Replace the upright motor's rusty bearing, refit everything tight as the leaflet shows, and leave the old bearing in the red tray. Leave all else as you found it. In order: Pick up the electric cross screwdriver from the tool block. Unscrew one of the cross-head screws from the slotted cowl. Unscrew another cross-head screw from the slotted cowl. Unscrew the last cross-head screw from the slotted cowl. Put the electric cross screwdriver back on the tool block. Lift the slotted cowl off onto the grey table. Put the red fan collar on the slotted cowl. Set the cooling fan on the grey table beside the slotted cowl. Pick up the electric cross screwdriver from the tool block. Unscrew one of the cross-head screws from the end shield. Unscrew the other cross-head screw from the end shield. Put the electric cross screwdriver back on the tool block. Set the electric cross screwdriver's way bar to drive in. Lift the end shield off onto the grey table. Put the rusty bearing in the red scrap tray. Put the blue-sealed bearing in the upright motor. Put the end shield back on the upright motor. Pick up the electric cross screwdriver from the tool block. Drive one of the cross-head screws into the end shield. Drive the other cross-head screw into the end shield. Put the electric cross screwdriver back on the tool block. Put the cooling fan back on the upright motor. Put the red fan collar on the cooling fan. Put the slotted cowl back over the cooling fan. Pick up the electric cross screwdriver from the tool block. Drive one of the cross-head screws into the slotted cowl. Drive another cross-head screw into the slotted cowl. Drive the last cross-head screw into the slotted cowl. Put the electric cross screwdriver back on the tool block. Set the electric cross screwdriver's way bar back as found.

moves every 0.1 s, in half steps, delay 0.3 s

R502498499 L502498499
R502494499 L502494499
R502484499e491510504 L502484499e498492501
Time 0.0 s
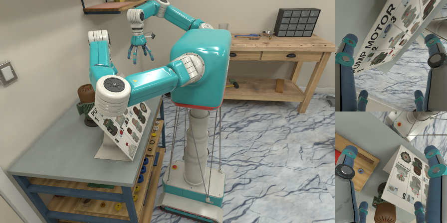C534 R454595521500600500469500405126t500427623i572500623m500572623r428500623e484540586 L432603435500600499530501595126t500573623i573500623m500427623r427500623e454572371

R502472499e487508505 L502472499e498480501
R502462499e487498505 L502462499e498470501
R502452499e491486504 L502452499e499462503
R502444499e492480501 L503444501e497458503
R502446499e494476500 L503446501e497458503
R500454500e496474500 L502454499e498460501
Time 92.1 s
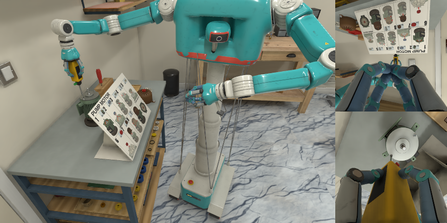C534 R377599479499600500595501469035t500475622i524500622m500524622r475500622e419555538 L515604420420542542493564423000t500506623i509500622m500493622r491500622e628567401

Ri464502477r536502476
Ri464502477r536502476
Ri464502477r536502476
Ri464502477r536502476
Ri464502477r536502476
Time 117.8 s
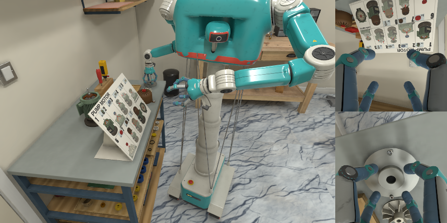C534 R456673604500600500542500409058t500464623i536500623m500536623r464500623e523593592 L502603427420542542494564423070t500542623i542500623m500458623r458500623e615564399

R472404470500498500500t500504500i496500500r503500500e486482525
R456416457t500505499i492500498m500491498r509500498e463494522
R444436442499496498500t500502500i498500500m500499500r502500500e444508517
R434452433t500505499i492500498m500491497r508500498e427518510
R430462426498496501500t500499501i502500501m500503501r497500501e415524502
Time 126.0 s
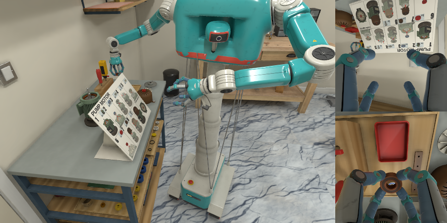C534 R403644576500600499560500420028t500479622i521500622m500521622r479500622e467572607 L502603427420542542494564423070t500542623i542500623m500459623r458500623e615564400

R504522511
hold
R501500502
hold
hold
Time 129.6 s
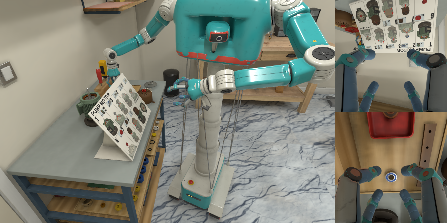C534 R401655553500600500560500420047t500470623i530500623m500530623r470500623e458584593 L502603427420542542494564423070t500542623i542500623m500458623r458500623e615564400

R500522500
hold
R500500500
hold
hold
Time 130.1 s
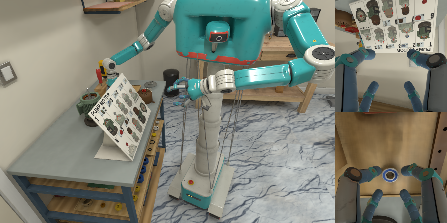C534 R400668546500600500560500420047t500470623i530500623m500530623r470500623e457590585 L502603427420542542494564423070t500542623i542500623m500459623r458500623e615564400

R501496502
R501498502
R500504500
R499514498
R499524498
R499530498t500506500i495500500m500495500r506500500
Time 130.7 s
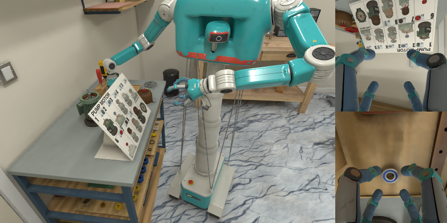C534 R400668546500600500560500420047t500470623i530500623m500530623r470500623e457590585 L502603427420542542494564423070t500542623i542500623m500458623r458500623e615564400

R499526496
R499516498t500506500i494500500m500495500r506500500
R500506500t500506500i494500500m500495500r506500500
Ri494500500m500495500
Rt500502499i498500499m500498499r503500499
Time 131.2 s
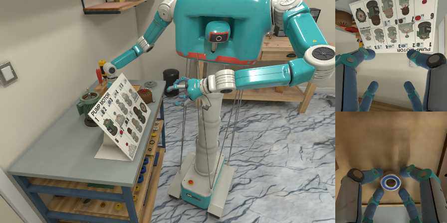C534 R399675545500600500560500420038t500475623i527500623m500526623r474500624e456593581 L502603427420542542494564423070t500542623i542500623m500459623r458500623e615564400

Rt500505498i493500497m500493498r508500497
Rt500509496i488500495m500488495r513500494
Ri488500495r513500494
Rt500509496i487500494m500487494r514500494
hold
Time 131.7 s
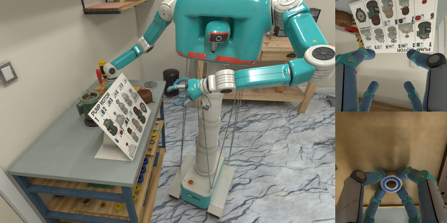C534 R399676545500600500560500420031t500479623i522500623m500523623r478500623e456593581 L502603427420542542494564423070t500542623i542500623m500459623r458500623e615564400

R500494500t500509496i487500494
R500482500m500487495r514500494
R501464502t500510495i486500494m500486494r515500493
R501434502
R501408502
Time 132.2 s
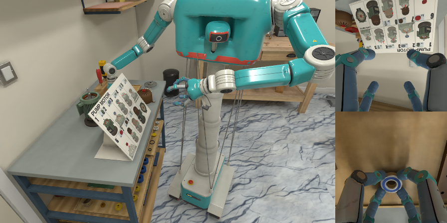C534 R399675545500600500560500420029t500480623i521500622m500522622r479500623e456593581 L502603427420542542494564423070t500542623i542500623m500459623r458500623e615564400

R501392502t500511495i484500493m500484493r517500492e494464536
R501388502t500512495i483500492m500483492r518500492e493462533
R500384500i482500492m500482492e488458530
R500386500e484456525
R499386498i483500492m500483492e482458520
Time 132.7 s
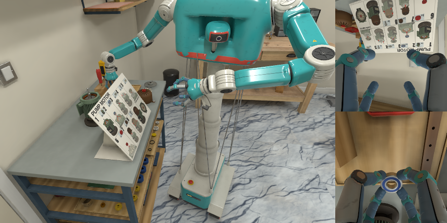C534 R399654545500600500560500420029t500480622i521500622m500522622r479500623e456586589 L502603427420542542494564423070t500542623i542500623m500459623r458500623e615564400

R496392489
R489408464
R478428436t500511495i484500493m500484493r516500492
R471458412i485500493m500485493r516500493
R467484399t500510495
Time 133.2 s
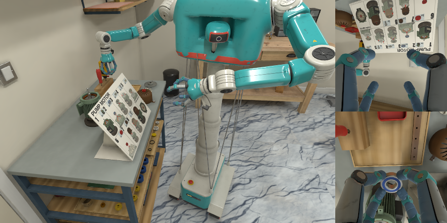C534 R399624543500600500560500420028t500480623i521500622m500522622r479500623e451575595 L502603427420542542494564423070t500542623i542500623m500458623r458500623e615564399

R467496395
R467500395e452512405
R466500393e459514396
R467502395
R469502401t500512495i483500493m500483493r518500492
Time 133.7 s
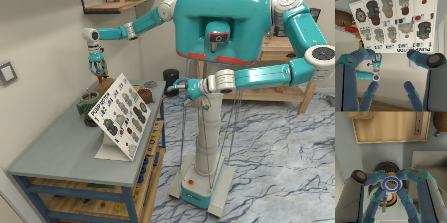C534 R390617518500600500560500420029t500480623i521500622m500522622r479500623e435572578 L502603427420542542494564423070t500542623i542500623m500458623r458500623e615564399

R474506414498498501500
R483512444
R493518475
R497512493t500511495i484500492m500484492r516500492
Rt500510495i485500493m500485493r515500493
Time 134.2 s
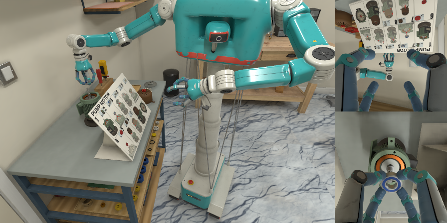C534 R382618492500600500561500420029t500480623i521500623m500522623r479500623e426573551 L502603427420542542494564423070t500542623i542500623m500458623r458500623e615564400

Rt500509496i486500494m500486494
Rr514500494
hold
hold
R501498504
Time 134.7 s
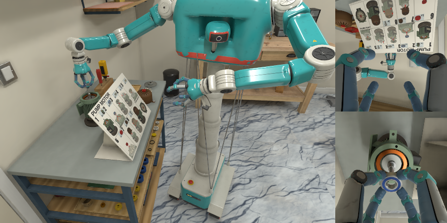C534 R381621490500600500561500420029t500480623i521500623m500522623r479500623e426574547 L502603427420542542494564423070t500542623i542500623m500458623r458500623e615564400

hold
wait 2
R503502501500502500500
R503508501
R503514501
R501516502
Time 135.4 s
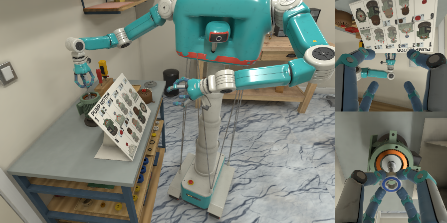C534 R381621490500600500561500420029t500480623i521500623m500522623r479500623e426574547 L502603427420542542494564423070t500542623i542500623m500458623r458500623e615564400

R501526502
R501534502
R503538501
R503538501
R500530500
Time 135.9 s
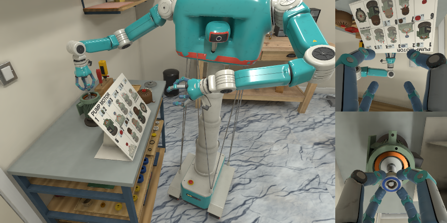C534 R381626490500600500560500420029t500480623i521500623m500522623r479500623e427576547 L502603427420542542494564423070t500542623i542500623m500458623r458500623e615564400

R501520502
R503508501
hold
hold
hold
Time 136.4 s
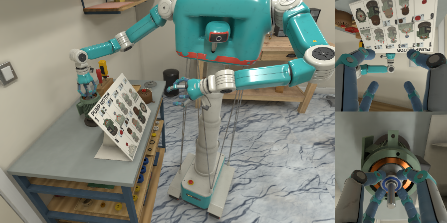C534 R381635490500600500560500420029t500480623i521500623m500522623r479500623e429579545 L502603427420542542494564423070t500542623i542500623m500459623r458500623e615564400

Rt500505498i493499497m500493497r507499497
Rt500501500i499500500m500499500r501500500
Rt500499500i502500500m500501500r499500500
Rt500497500i503500500m500503500r498500500
Rt500496500i504500500m500504500r497500500
R501496502t500493500i507500500m500507500r493500500
Rt500494500m500505500
Rm500504500
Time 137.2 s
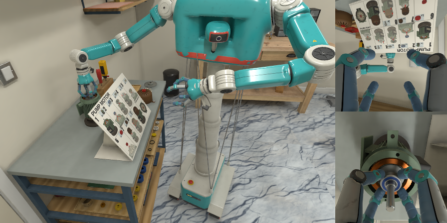C534 R381636490500600500560500420034t500477623i523500623m500524623r476500623e429579545 L502603427420542542494564423070t500542623i542500623m500458623r458500623e615564400

hold
Rt500499500
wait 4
R500490500t500494500i506500500m500506500r494500500
R501476502
R501454502i506500500
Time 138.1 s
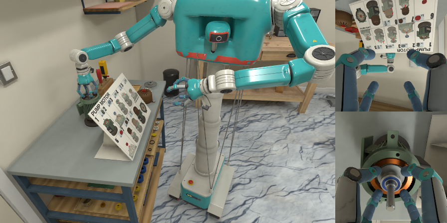C534 R381636490500600500560500420047t500470623i530500623m500530623r470500623e429579545 L502603427420542542494564423070t500542623i542500623m500459623r458500623e615564400

R501428502
R504422511
R509440531
R517466558499502498500
R523486583499504498500
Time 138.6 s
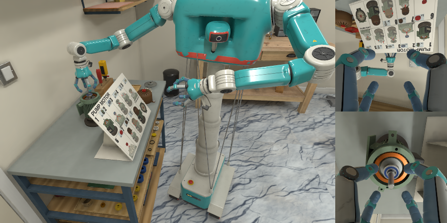C534 R381624490500600500560500420058t500464623i536500623m500536623r464500623e427576547 L502603427420542542494564423070t500542623i542500623m500459623r458500623e615564400

R527496601500506500500e529502596
R532500608500506500500e537502599
R533500610502504499500e543496597
R532500608502504499500
R537504606500506500500
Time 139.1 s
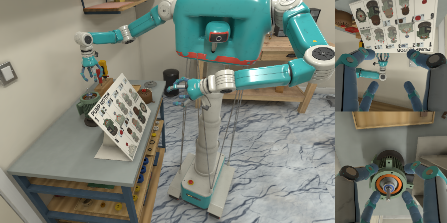C534 R387618510500600499557500418059t500464623i536500623m500536623r464500623e430574565 L502603427420542542494564423070t500542623i542500623m500459623r458500623e615564400

R543508603500506500500
R550510599502504499500
R555514595502504499500
R561520588500506500500
R566524586500506500500e593504559
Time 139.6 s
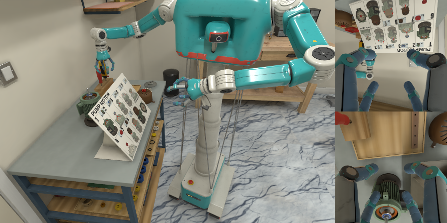C534 R397620539500600500553500415059t500464623i536500623m500536623r464500623e445572590 L502603427420542542494564423070t500542623i542500623m500459623r458500623e615564399

R571524582500504500500
R573526581502504499500
R574528579502504499500
R574526577500506500500e608504526
R572526578500506500500e619532504
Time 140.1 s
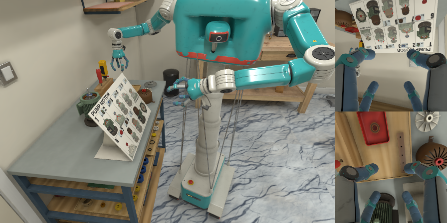C534 R415627562500600499550500413059t500464623i536500623m500536623r464500623e468571608 L502603427420542542494564423070t500542623i542500623m500458623r458500623e615564400

R573528580502504499500e623546486
R574528579502504499500e620544472
R576526578502506499500e616540461
R573532575502506499500e603540451
R570542574502504499500e589542441
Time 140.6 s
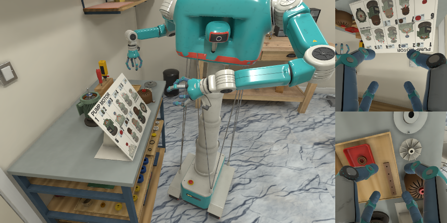C534 R435635583500600500546500411059t500464623i536500623m500536623r464500623e499576612 L502603427420542542494564423070t500542623i542500623m500458623r458500623e615564400

R561558565500504500500e565534446
R549578550e542522459
R532590533e517520472
R515594518502502499500e497526475
R505580507e489526481
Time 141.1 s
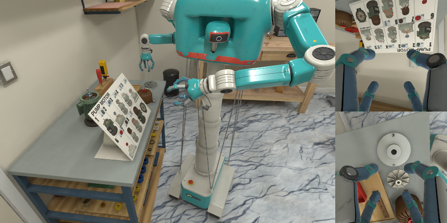C534 R454648602500600499542499409059t500464623i536500623m500536623r464500623e525586599 L502603427420542542494564423070t500542623i542500623m500458623r458500623e615564399

R500552500e489518487
R500528500e493510492
hold
R500500500
hold
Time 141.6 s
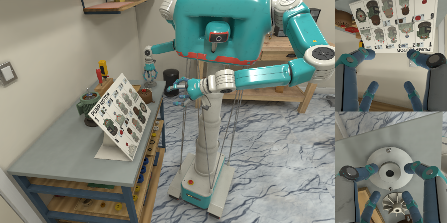C534 R457668605500600500541500409059t500464623i536500623m500536623r464500623e525592593 L502603427420542542494564423070t500542623i542500623m500459623r458500623e615564399

hold
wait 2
R500498500
hold
hold
R499506498500498500500
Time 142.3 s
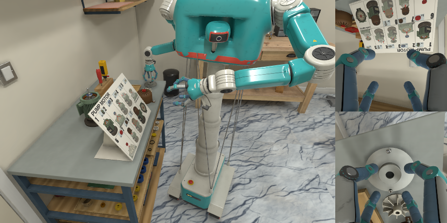C534 R457669605500600500541500409059t500464623i536500623m500536623r464500623e525592592 L502603427420542542494564423070t500542623i542500623m500459623r458500623e615564400

R500514500
R498524501
R498530501t500504500i496500500m500496500r505500500
R497526499t500512500i488500500m500488500r512500500
R498518501t500507498i489500498m500490498r511500497
R498508501t500502500i498500500m500498500r503500500
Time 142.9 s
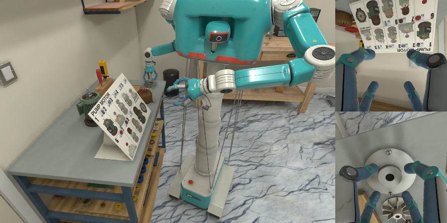C534 R457672605500600500542500409059t500464623i536500623m500536623r464500623e524593592 L502603427420542542494564423070t500542623i542500623m500459623r458500623e615564400

Rt500501500i497500500m500497500r502500500
Rt500513496i484500494m500484494r517500494
Rt500524490i469500485m500469485r532500484
Rt500528484i463500476m500463476r538500475
Rt500525486i466500479m500466479r535500478
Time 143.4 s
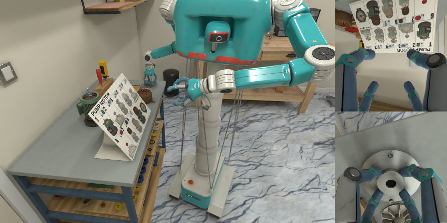C534 R456676604500600500542500409044t500471623i529500623m500529623r471500623e522594591 L502603427420542542494564423070t500542623i542500623m500459623r458500623e615564400

Rt500523488i468500482m500468482r533500481
Rt500522489i470500483m500469483r531500482
R500496500t500521490i470500484m500470484r530500483
R500488500498500501500r530500484
R501478502t500520490i471500484
R501470502m500471484
R500460500e514492503
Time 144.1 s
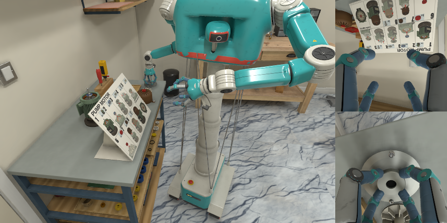C534 R456676604500600500542500409038t500475622i526500622m500526622r474500622e522594591 L502603427420542542494564423070t500542623i542500623m500459623r458500623e615564400

R502438499
R502416499
R497402497
R489398487e506486511
R472406470e486510497
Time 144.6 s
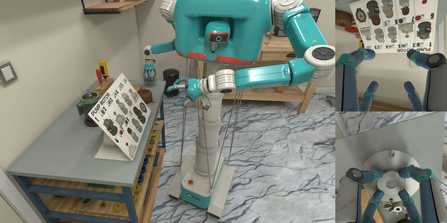C534 R456664604500600499542500409038t500474622i526500622m500526622r474500622e525592593 L502603427420542542494564423070t500542623i542500623m500459623r458500623e615564399

R456420452e465516503
R441440439e443508519
R434454431
R430462428
R430464426498500501500i472501485m500471485r529501485e411512508
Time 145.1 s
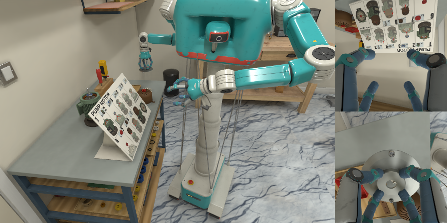C534 R449641597500600500542500409038t500474622i526500622m500526622r474500622e523589596 L502603427420542542494564423070t500542623i542500623m500459623r458500623e615564400

R429464424e403488521
R429464424e396468530
R430466428e391458528
R432466427498498501500e387452519
R431464423e384444509
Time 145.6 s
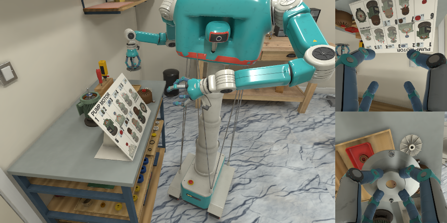C534 R430631577500600500542500409038t500474622i526500622m500526622r474500622e500591601 L502603427420542542494564423070t500542623i542500623m500459623r458500623e615564400

R431464423e385444496
R433464423e393460476
R436468421e401464464
R439472418e408470453
R444476414
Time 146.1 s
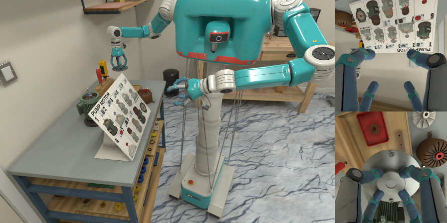C534 R410622557500600500542500409038t500474622i526500622m500526622r474500622e469577605 L502603427420542542494564423070t500542623i542500623m500459623r458500623e615564400

R451480409
R456484405497500499500
R461490401
R467494401
R470494398e455510408
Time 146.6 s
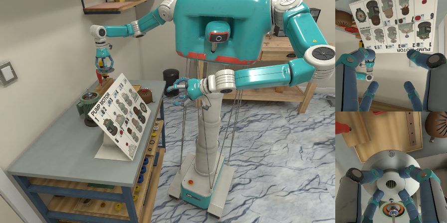C534 R395616533500600500542500409038t500474622i526500622m500526622r474500622e444571590 L502603427420542542494564423070t500542623i542500623m500458623r458500623e615564400

R473496399
R475498398i472501485r529501484
R474500403i472501485r529501484
R479504422i472501485r529501484
R485512444i472501485r529501484
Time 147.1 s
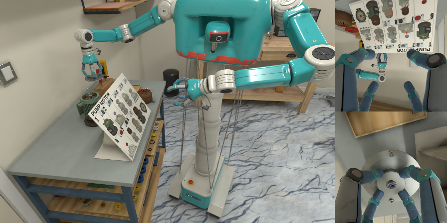C534 R386615506500600500542500409038t500474622i526500622m500526622r474500622e430572566 L502603427420542542494564423070t500542623i542500623m500459623r458500623e615564400

R494532472i472501485r529501484
R499550492i472501485r529501484
R503548501i472501485r529501484
R501532502i472501485r529501484
R501514502i472502485r529502484
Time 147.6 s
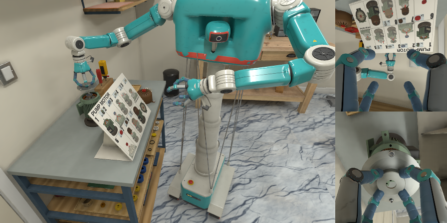C534 R381621490500600500542500409038t500474622i526500622m500526622r474500622e426573547 L502603427420542542494564423070t500542623i542500623m500459623r458500623e615564400

Ri472502485r529502484
Ri472502485r529502484
Ri472502485r529502484
Ri472502485r529502484
Ri472502485r529502484
Ri472502485r529502484
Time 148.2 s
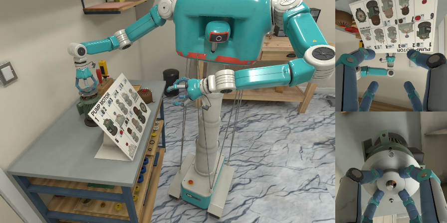C534 R381627490500600499542500409038t500474622i526500622m500526622r474500622e428577547 L502603427420542542494564423070t500542623i542500623m500458623r458500623e615564400

Ri472502485r529502484
Ri472502485r529502484
Ri472502485r529502484
Ri472502485r529502484
Ri472502485r529502484
R501500502i472502485r529502484
R501506502502498499500i472502485r529502484
R501512502i472502485r529502484
R499512503i472502485r529502484
R499508503i472502485r529502484
R501502502i472502485r529502484
